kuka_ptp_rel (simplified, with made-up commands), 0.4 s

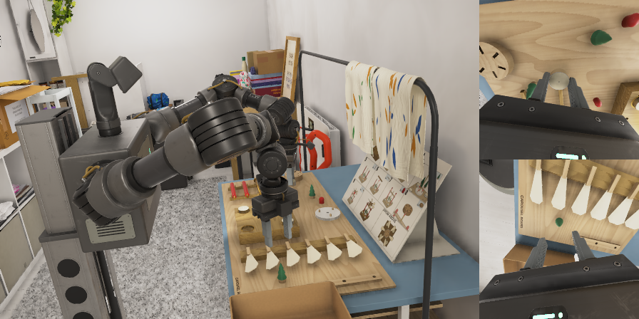R joints 123 33 -117 119 -70 20 -125, 468 -237 881, 0 0 -100, 89 46 0, 50. L joints 109 29 -126 79 -67 21 122, 609 316 802, 0 0 -100, -31 -95 0, 36. Torso joints 573. Base. Camera 349 -1137 1407, 5 95 -32, 99 -8 -11

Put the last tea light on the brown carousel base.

R: PTP_REL {A1 0.00, A2 -0.08, A3 0.01, A4 -0.04, A5 -0.01, A6 0.03, A7 0.03}
L: PTP_REL {A1 3.53, A2 -2.97, A3 5.91, A4 16.07, A5 -1.58, A6 -2.55, A7 -0.16}
L: GRIP(32.9)
